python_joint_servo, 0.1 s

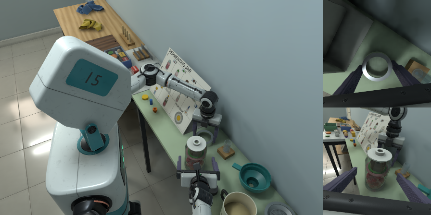R joints 103 40 -121 118 -60 3 -32, 437 52 124, 21 87 -45, 97 -23 0, 128. L joints 91 40 -99 82 92 -82 98, 535 239 27, 0 0 -100, 83 -55 0, 91. Torso joints 360. Base. Camera 224 -529 1035, 9 71 -70, 98 -17 -4
right.servo_j([1.794, 0.705, -2.118, 2.053, -1.054, 0.047, -0.558])
right.gripper.move(0.128)
left.servo_j([1.588, 0.692, -1.721, 1.426, 1.607, -1.434, 1.718])
left.gripper.move(0.091)
torso.move(0.360)
base.move(0.000, 0.000, 0.000)

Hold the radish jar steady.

right.servo_j([1.777, 0.585, -2.161, 1.986, -1.045, -0.034, -0.542])
left.servo_j([1.666, 0.694, -1.716, 1.439, 1.656, -1.496, 1.776])
left.gripper.move(0.081)
